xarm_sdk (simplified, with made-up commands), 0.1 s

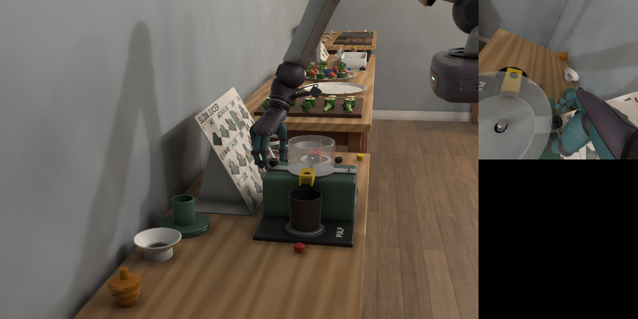R 538 52 144, -7 4 -100, 49 87 0, 57, tips 15 11 124, 24 82 126, 6 82 125, -10 40 66, -22 39 59. Base. Camera 275 1449 603, 23 -92 -30, -97 -24 -3
arm.set_servo_cartesian([538.4, 52.4, 144.3, -179.9, -4.3, 150.9])
arm.set_gripper_position(501)
arm.move_thumb(15.4, 10.7, 123.9)
arm.move_index(23.9, 82.0, 125.6)
arm.move_middle(5.9, 82.5, 124.9)
arm.move_ring(-10.0, 40.0, 65.9)
arm.move_little(-21.5, 39.0, 58.8)
base.move(0.0, 0.0, 0.0)

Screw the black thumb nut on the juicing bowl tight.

arm.set_servo_cartesian([537.0, 58.7, 143.6, -179.8, -7.8, 160.4])
arm.set_gripper_position(503)
arm.move_thumb(15.5, 10.8, 123.9)
arm.move_middle(6.7, 83.1, 124.8)
arm.move_ring(-10.0, 40.0, 65.7)
arm.move_little(-21.3, 39.1, 58.7)
